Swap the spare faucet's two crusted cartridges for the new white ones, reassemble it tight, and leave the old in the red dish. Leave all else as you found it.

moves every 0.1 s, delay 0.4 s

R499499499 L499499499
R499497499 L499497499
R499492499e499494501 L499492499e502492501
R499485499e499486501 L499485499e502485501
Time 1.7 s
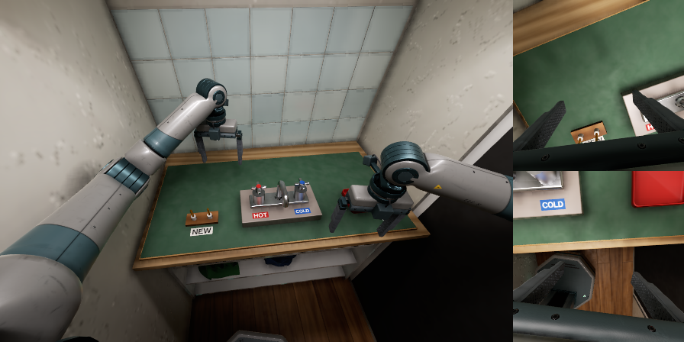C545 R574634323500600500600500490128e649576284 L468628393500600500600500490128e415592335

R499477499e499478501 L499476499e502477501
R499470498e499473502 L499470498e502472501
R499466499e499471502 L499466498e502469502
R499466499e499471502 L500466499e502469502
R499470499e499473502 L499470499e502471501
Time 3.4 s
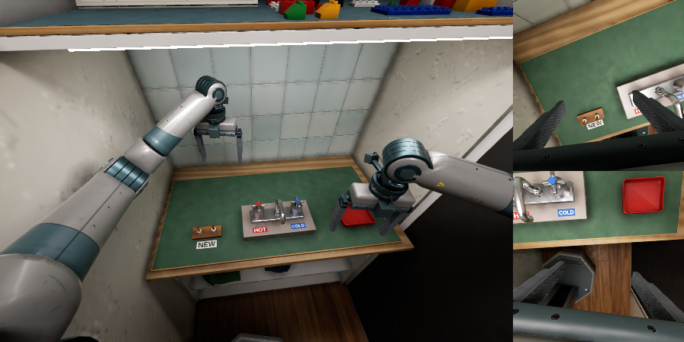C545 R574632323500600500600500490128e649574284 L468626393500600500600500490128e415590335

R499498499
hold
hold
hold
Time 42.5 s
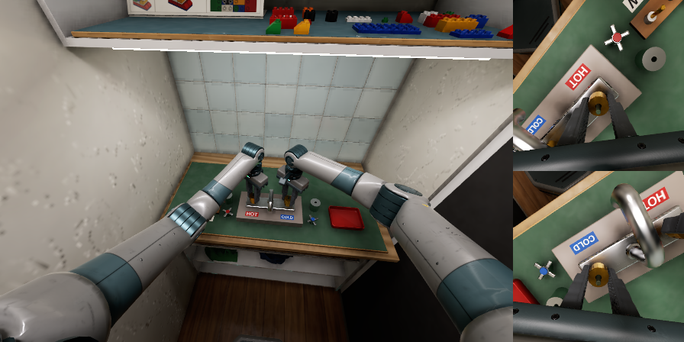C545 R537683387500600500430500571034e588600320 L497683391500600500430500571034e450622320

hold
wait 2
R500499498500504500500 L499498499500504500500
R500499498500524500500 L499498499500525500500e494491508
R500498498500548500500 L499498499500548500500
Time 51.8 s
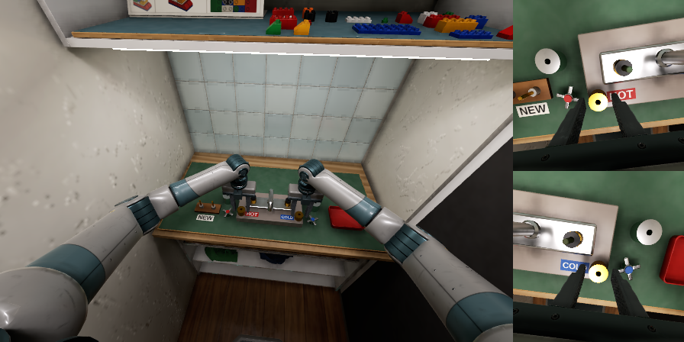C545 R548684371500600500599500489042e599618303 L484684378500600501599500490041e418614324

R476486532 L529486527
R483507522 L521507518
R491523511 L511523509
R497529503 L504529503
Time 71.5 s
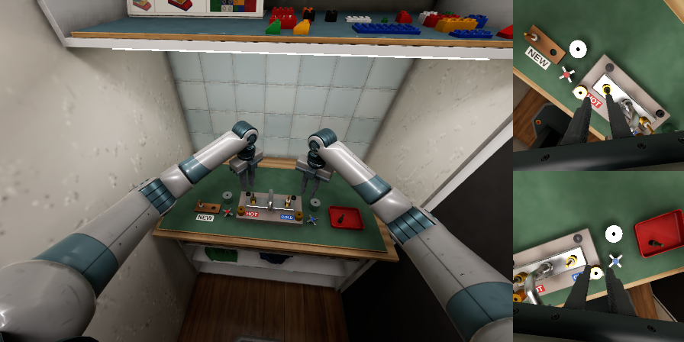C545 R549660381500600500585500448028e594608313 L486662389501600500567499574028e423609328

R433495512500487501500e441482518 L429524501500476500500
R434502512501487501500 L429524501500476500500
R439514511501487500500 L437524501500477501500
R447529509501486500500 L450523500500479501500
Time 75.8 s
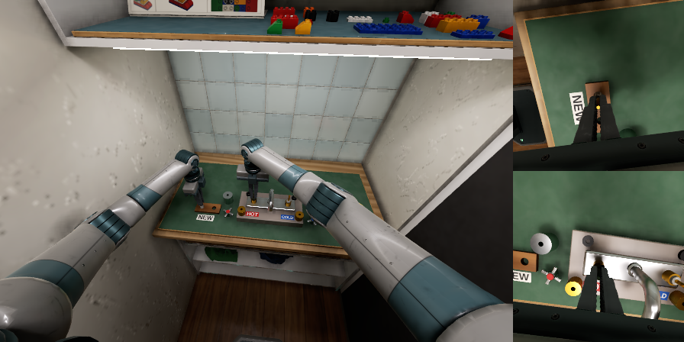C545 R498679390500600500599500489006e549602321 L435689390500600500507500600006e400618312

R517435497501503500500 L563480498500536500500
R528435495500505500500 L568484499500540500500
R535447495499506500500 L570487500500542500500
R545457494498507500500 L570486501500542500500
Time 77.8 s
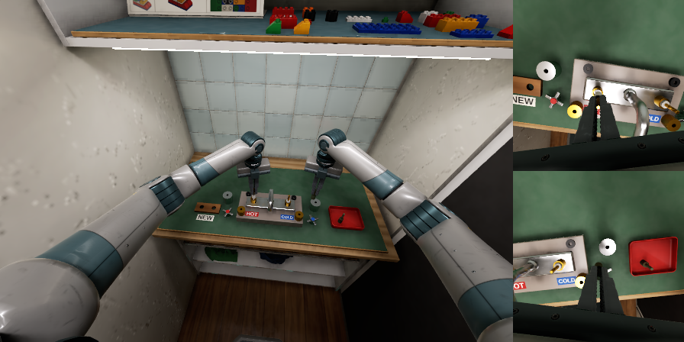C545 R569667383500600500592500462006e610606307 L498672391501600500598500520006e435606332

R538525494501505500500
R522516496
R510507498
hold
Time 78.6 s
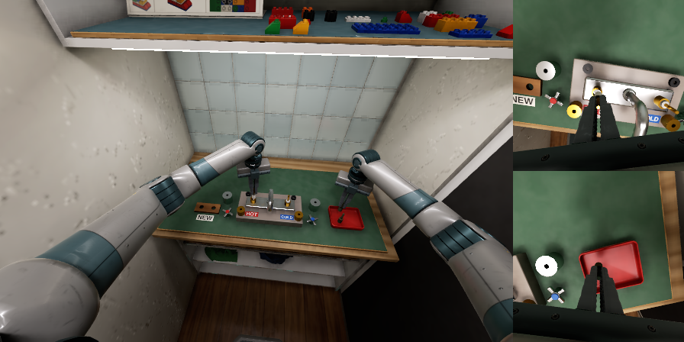C545 R597683380500600500588500452006e619608298 L498672391500600500598500520006e435606332

hold
R497498500 L497499499
hold
hold
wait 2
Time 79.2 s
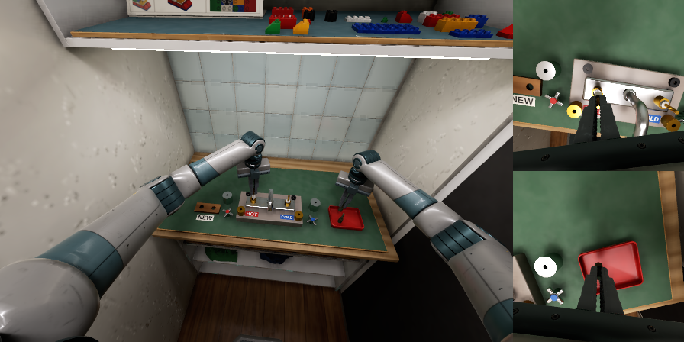C545 R598683380500600500588500452006e619608298 L498672391500600500598500520006e435606332

R499508500 L499501499
R499517500 L498504499
R499521500 L498507499
R500518500 L499508499
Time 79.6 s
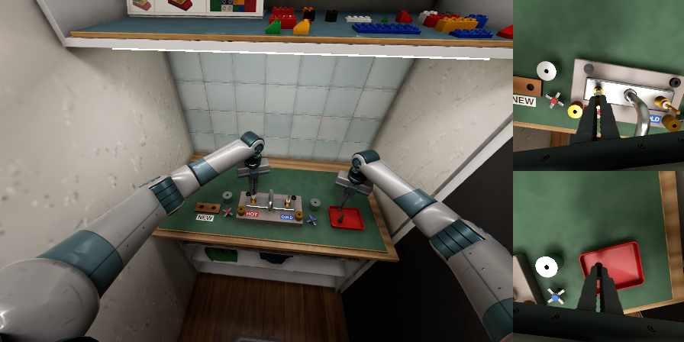C545 R597683381500600500588500452006e619608298 L497672391500600500598500520006e435606332

R500512499 L499506499501501500500
R499508499
hold
R499502499500500500522 L499501498500500500500
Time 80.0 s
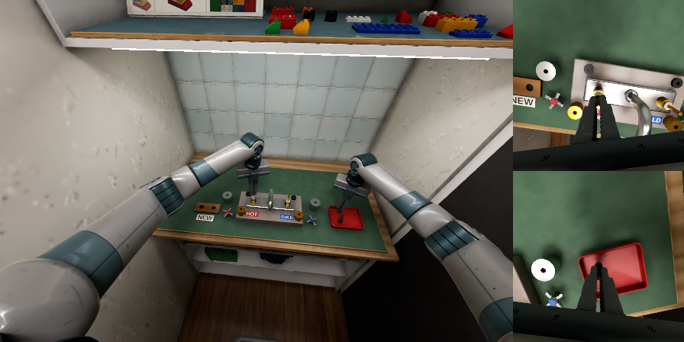C545 R597689381500600500588500452006e617610298 L497674391500600500598500520006e435606331

hold
hold
hold
R499498499
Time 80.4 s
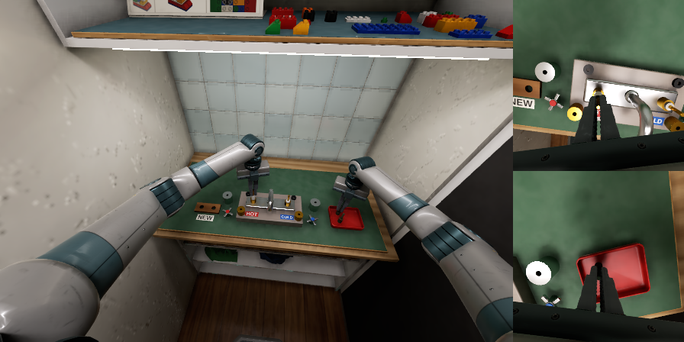C545 R597691381500600500588500452011e616611299 L497675391500600501598500519006e435607331

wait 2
L499505498
L499508498
L499512499
L499514499
L499516499
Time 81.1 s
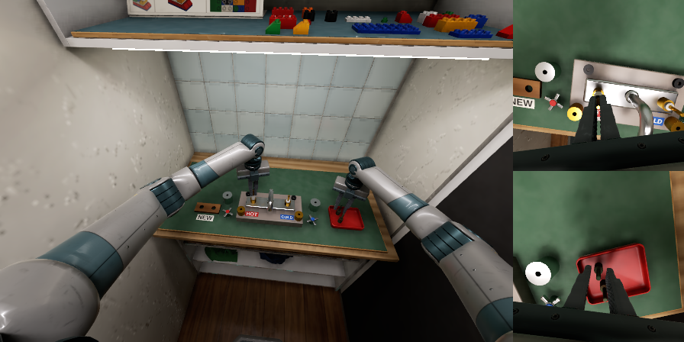C545 R597691381500600500588500452028e616611298 L497675391500600500598500519006e435607331

L499517498
L499518498
R499499500 L499517498
L499514498
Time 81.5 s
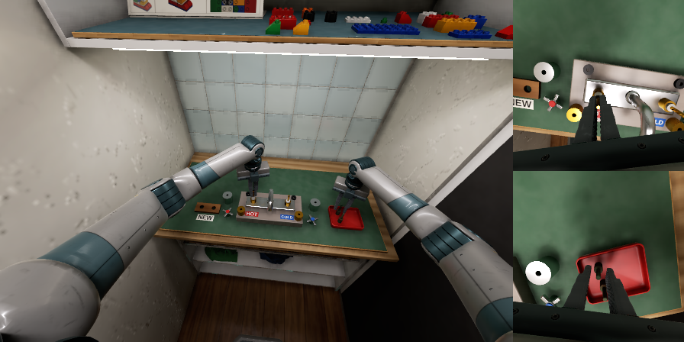C545 R597691381500600500588500452028e616611299 L497677392500600500598500519006e436608331

L499512498
L499505498
L499499498
L499497498
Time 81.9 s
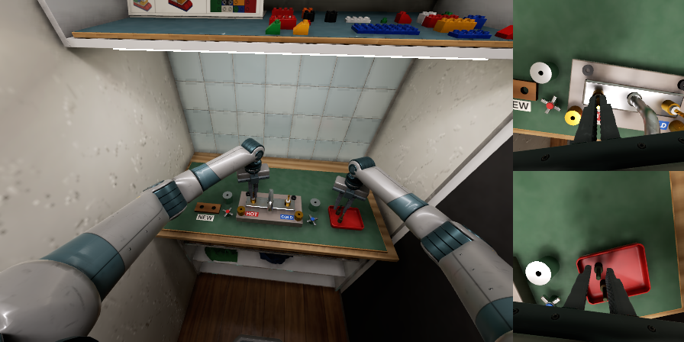C544 R597691382500600500588500452028e616611299 L497679392500600500598500519006e437608331

hold
hold
hold
hold
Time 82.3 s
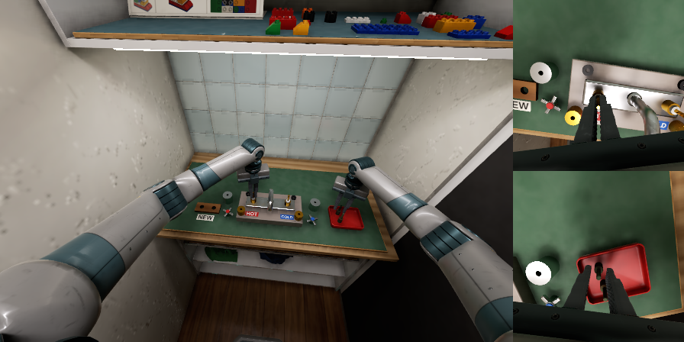C545 R597692381500600500588500452028e616611299 L497679391500600500598500519006e436608330

hold
L499497498500500500522
hold
hold
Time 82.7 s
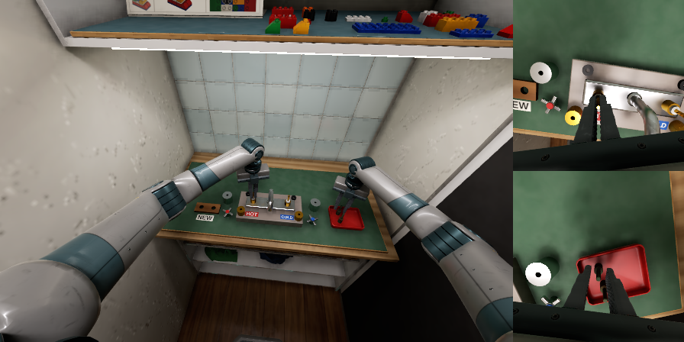C545 R597691381500600500588500452028e616611298 L497679391500600500598500519006e436609330

L499499499
R499495499 L499496500
R499489499 L499490500
R499478499 L499480499
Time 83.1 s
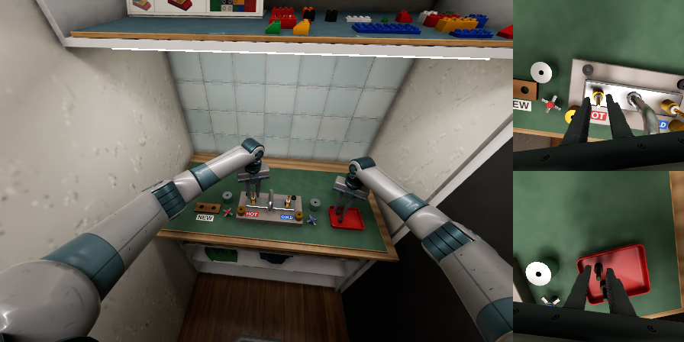C545 R597691381500600500588500452028e616611298 L497679391500600500598500519028e436609330

R499467499 L499470498
R491466501500499500514 L495471506500503500514
R477475506500496500500 L488484520500507500500
R460488512500493500500 L483508530500512500500
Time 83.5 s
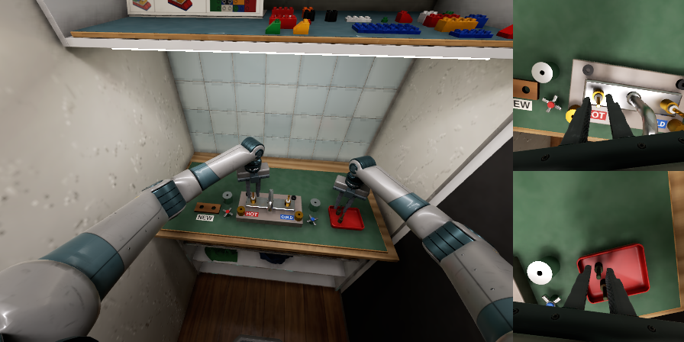C545 R597689381500600500588500452028e617610298 L497676391500600500598500519028e436608330

R449497517500490499500 L483534534500517500500
R442502519500488499500 L485548528500519500500
R440505519500487500500 L489548519500519500500
R440506519500487500500e451495529 L492535510501515500500
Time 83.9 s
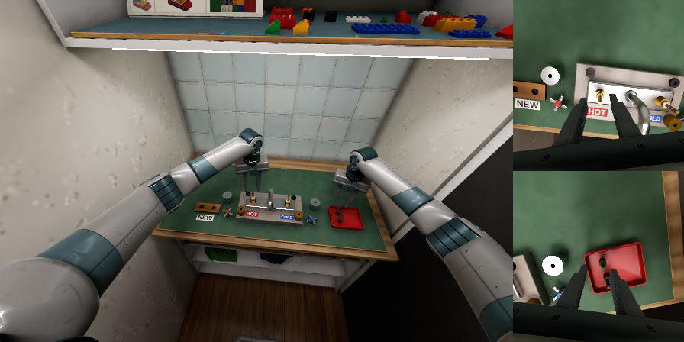C545 R589680384500600500590500456042e616608301 L494672398500600500599500511042e436603334

R440506518500487500500e448493529 L496519504
R440506518500487500500e444491528 L498508500
R440507519501487500500
R446509517501488500500
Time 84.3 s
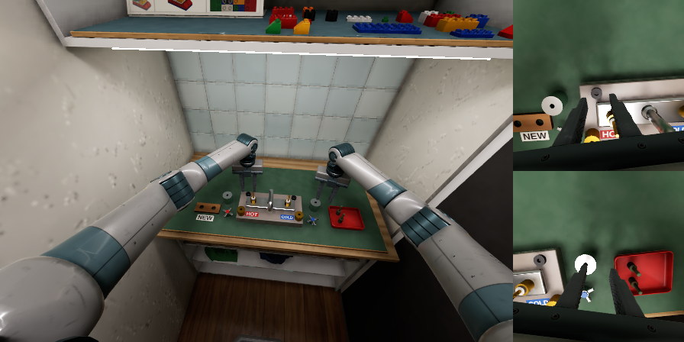C545 R573682389500600500595500467042e602608309 L491685404500600499600500493042e444603333

R456510513501489500500
R470509508500491500500
hold
hold
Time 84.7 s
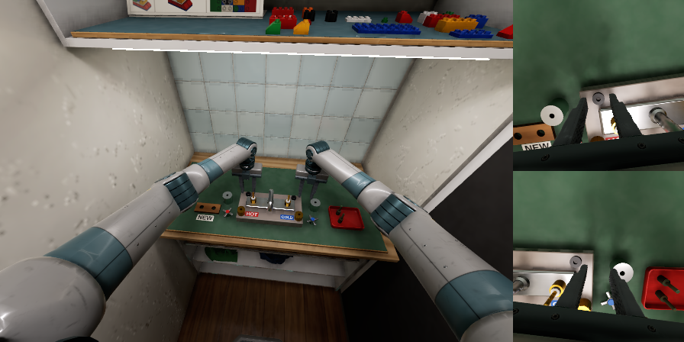C545 R552685397500600500599500483042e585606317 L491688404500600500599500489042e446603333

hold
R499499498501500500500
hold
hold
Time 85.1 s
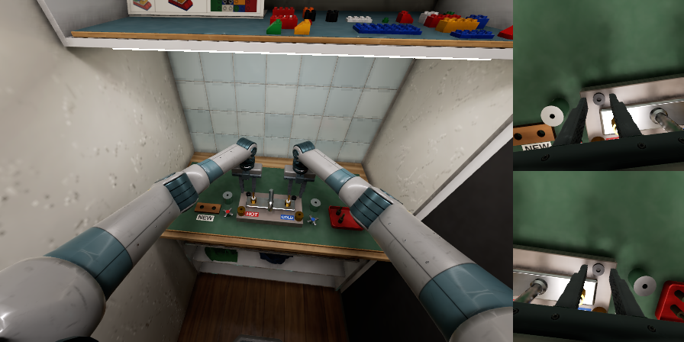C545 R547687398500600499599500489042e577605320 L491688404500600500599500489042e446603333

hold
hold
hold
R501498498
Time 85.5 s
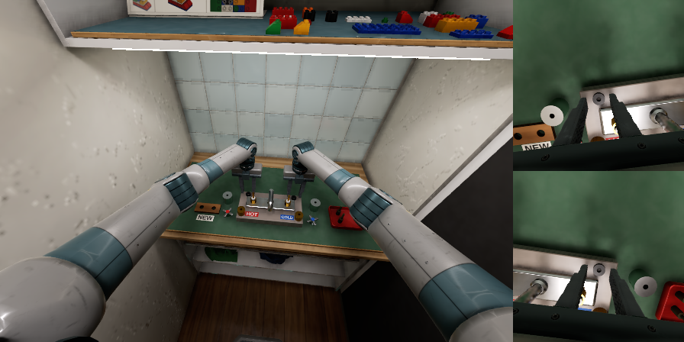C545 R546688398500600500599500489042e577605319 L491688404500600500599500489042e446603333

R502498498 L501498498
hold
hold
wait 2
R500505498 L499505498
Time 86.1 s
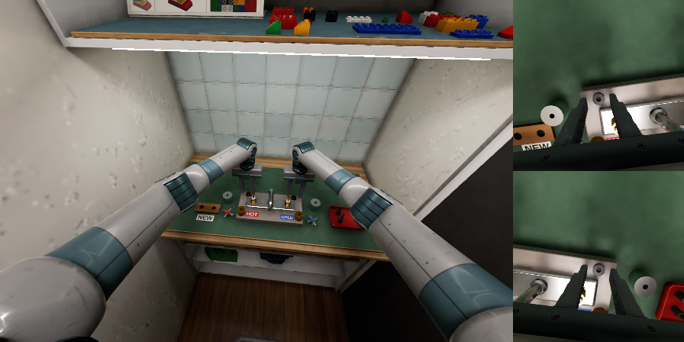C545 R547687398500600500599500489042e577605319 L491688404500600500599500489042e446603333

R500511498 L499511498
R499513498 L499513498
R499511498 L500510498
R499506498 L500506498
hold
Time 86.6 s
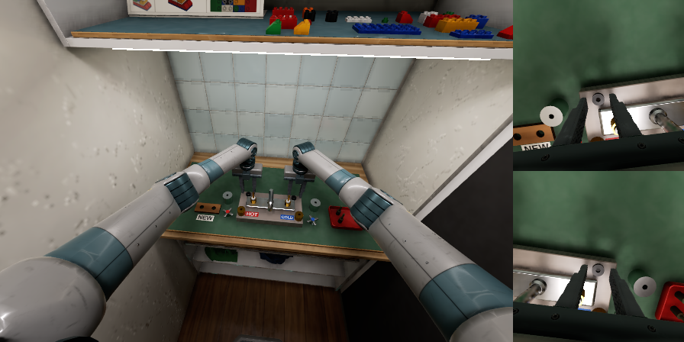C545 R547689398500600500599500489042e577605319 L491689404500600500599500489042e447604333

hold
hold
R500499498500500500460 L500498498500500500460
R500499498500500500460 L500498498500500500460
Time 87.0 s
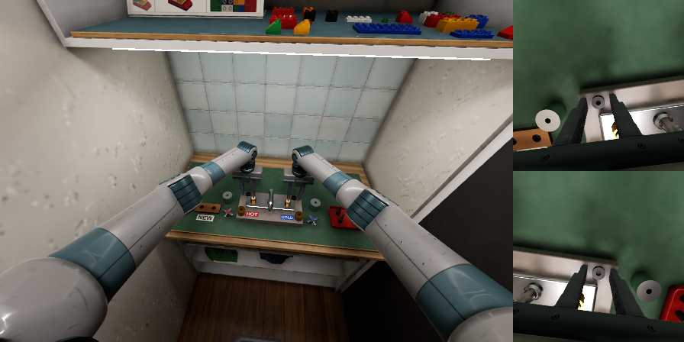C545 R547692398500600500599500489042e575606319 L491692404500600500599500489042e448604332

R500498498500500500472 L500498498500500500472
hold
hold
hold
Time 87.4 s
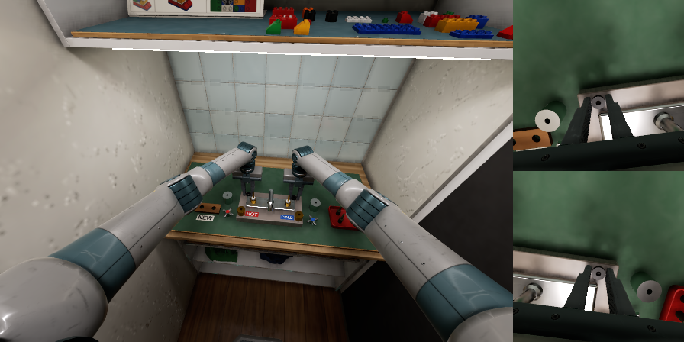C545 R547692398500600500599500489024e575606319 L491692404500600500599500489024e449604332

L499498498
hold
L498498498
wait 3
R500492498 L500491498
R500483498 L500483497e495492504
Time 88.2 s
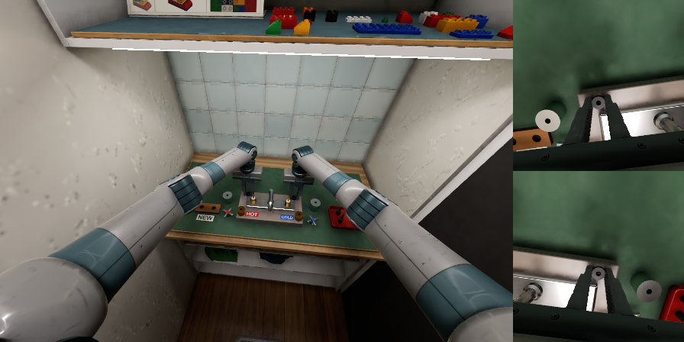C545 R547692398500600500599500489024e575606319 L491692404500600500599500489023e448604332

R497467495 L501467494
R494454491 L504454489
R489443485 L506443483
R486440479e521488502 L509440477
R480455472 L513455468
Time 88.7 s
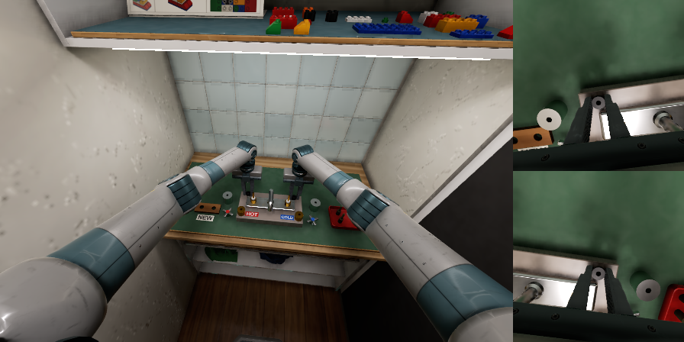C545 R547690398500600500599500489024e577605319 L491689404500600500599500489023e445603333

R477476467 L516475463
R481496473 L513495470
R489505484 L508504482
L503506492
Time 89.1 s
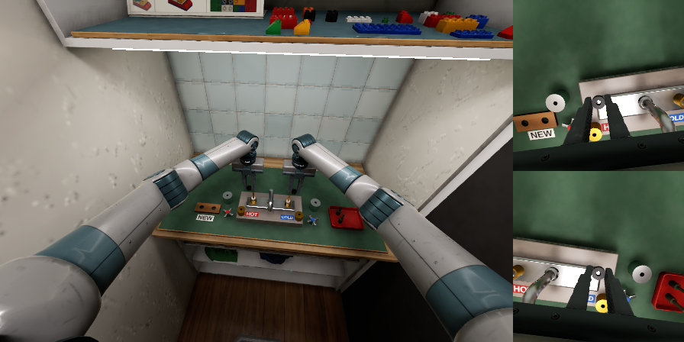C545 R542670393500600501599500489024e586603318 L494671398500600501599500489023e436601334

R498504497 L501504497
hold
hold
hold
